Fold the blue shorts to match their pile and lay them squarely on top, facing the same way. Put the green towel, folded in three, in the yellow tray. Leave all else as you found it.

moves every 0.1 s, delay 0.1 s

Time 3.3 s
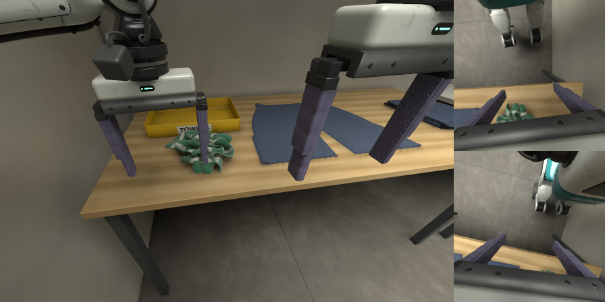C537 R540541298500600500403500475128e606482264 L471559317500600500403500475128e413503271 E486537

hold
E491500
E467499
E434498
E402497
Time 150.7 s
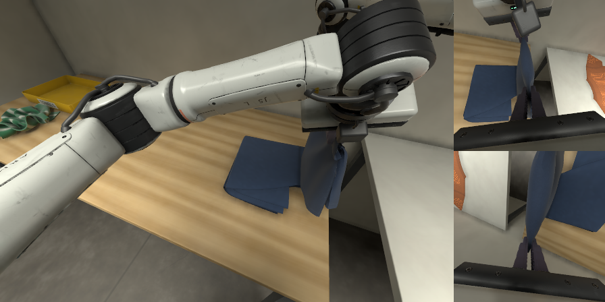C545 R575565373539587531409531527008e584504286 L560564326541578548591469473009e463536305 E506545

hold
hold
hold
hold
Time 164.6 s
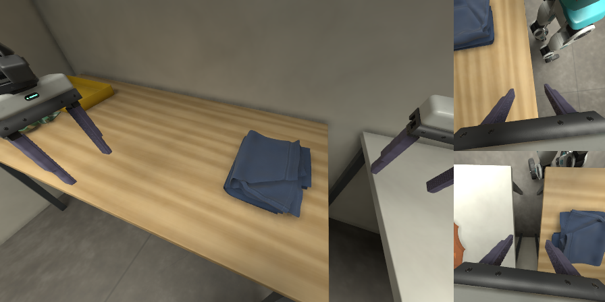C545 R591576308506599513414499550087e632515238 L425574314516598493465500406080e369536266 E506545

R479510526496517504500
R477510526497516504505
R476510525497516505500
R476510525497517505505
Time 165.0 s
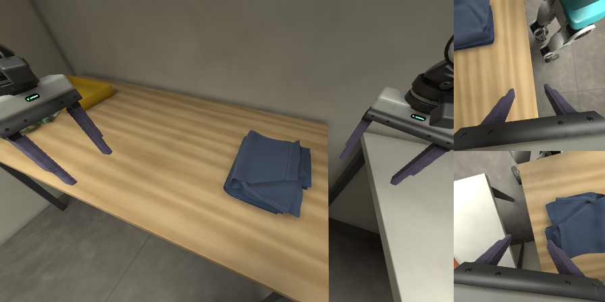C545 R581581320503600506429498571097e624509253 L425574314516598493465500406080e369536265 E506545

R476511526497517504500
R476511526497516504504
R475510525497516505500e477501526
R474510524497516505505
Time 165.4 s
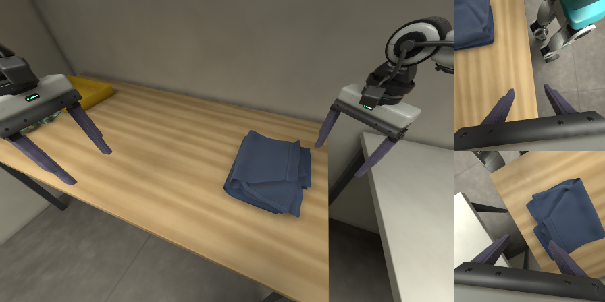C545 R571585331497600500450499587106e615509267 L425574314516598493465500406080e369536265 E506545

R473511524497516505500
R472512524498516505503
R471511525500517506500
R470509527501517506503
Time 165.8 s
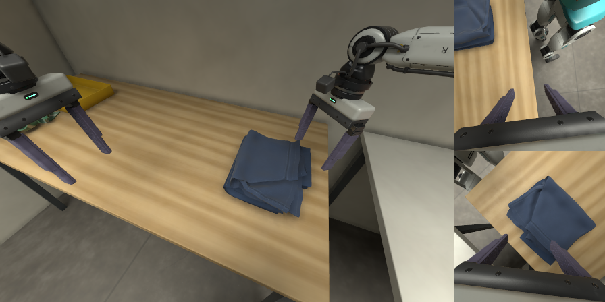C545 R558590342489599497473500596114e604511278 L425574314516598493465500406080e369536266 E506545

R469509528501516507500
R468509528501516507504
R468510528501516507500
R468511527501516506503
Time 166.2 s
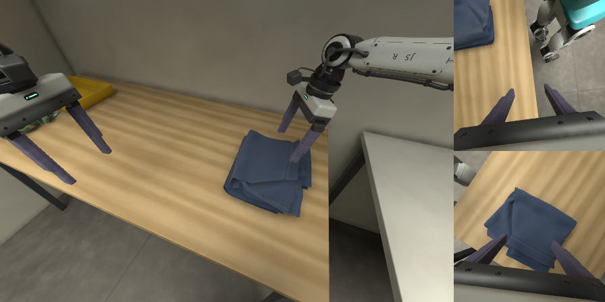C545 R544594354478598501499499600121e594517286 L425574314516598493465500406080e369536266 E506545

R469512524501516506500e478509511
R470514521501516507500
R473518518501514506500
R476522514501511505500
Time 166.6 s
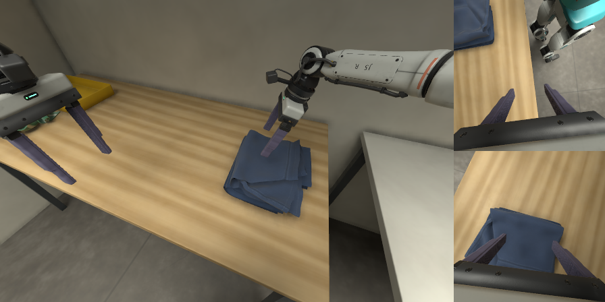C545 R531600364470595507523500597124e584522292 L425574314516598493465500406080e369536266 E506545

R482523509501507503500
R489522505
R496514502
hold
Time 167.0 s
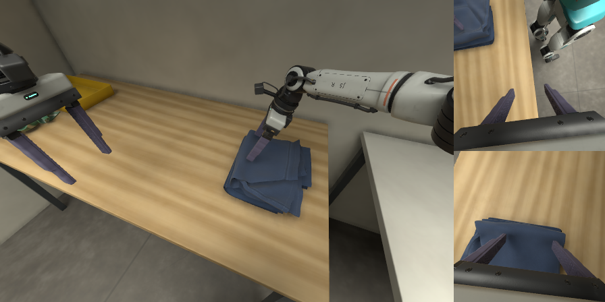C545 R524609367467594510531500595124e578529294 L425573314516598493465500406080e369536266 E506545

hold
R500499500
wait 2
R499501500
R499503500
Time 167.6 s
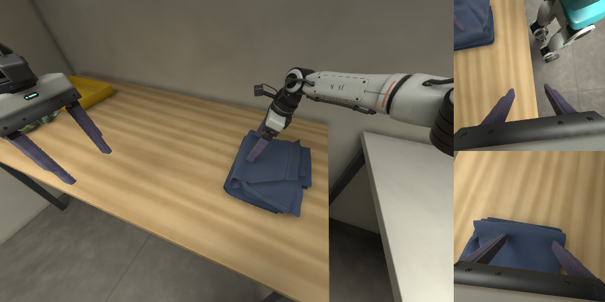C545 R524610368467594511531500595124e578529295 L425573314516598493465500406080e369536266 E506545

R498505501
R498506501
R497506500
R497505501
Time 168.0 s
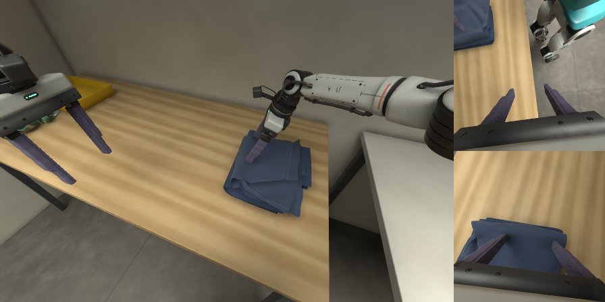C545 R523611368467594511531500595124e577531295 L425573314516598493465500406080e369536266 E506545

R497504501
R497504501
R497504501
R496504502
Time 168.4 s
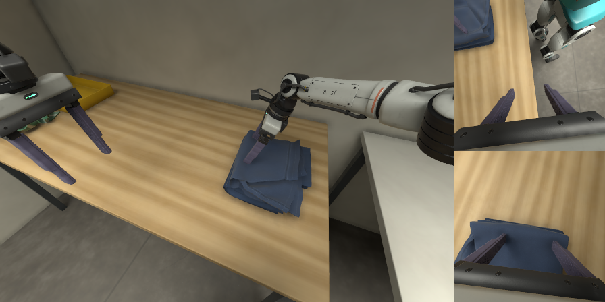C545 R522613368467594511531500595124e576532295 L425573314516598493465500406080e369536266 E506545

R495504502
R495503501
R495503501
R495503502
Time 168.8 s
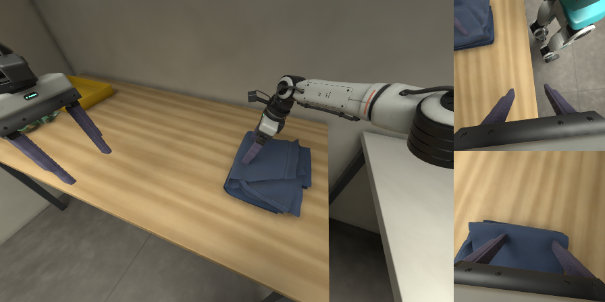C545 R520615369468594511531500595124e573533296 L425573314516598493465500406080e369536266 E506545

R494503502
R494502502
R494502502
R494502502
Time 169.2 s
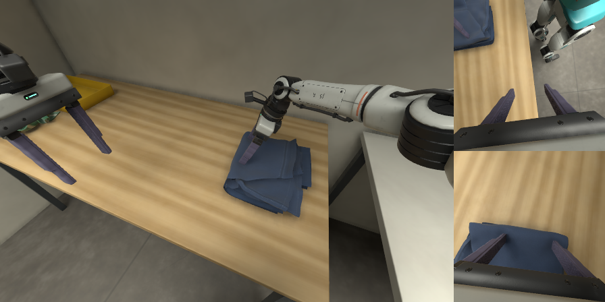C545 R518615370468594511531500595124e571534296 L425573314516598493465500406080e369536266 E506545

R493502502
R495501501500500500500
hold
hold
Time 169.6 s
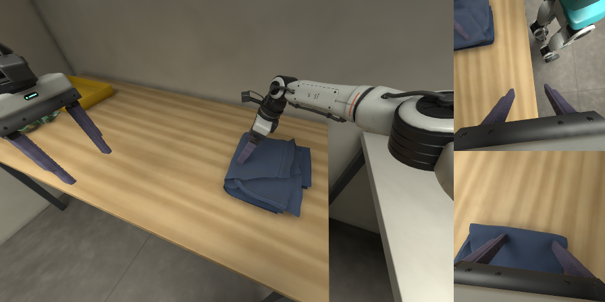C545 R516616370468594511531500595124e568535297 L425573314516598493465500406080e369536266 E506545

hold
R499493500
R500483500
R503475499
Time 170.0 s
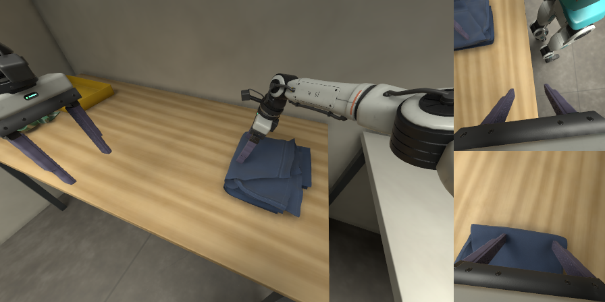C545 R516613370468594511531500595124e568534297 L425573314516598493465500406080e369536266 E506545

R508472497
R514473495
R519475494
R525478492
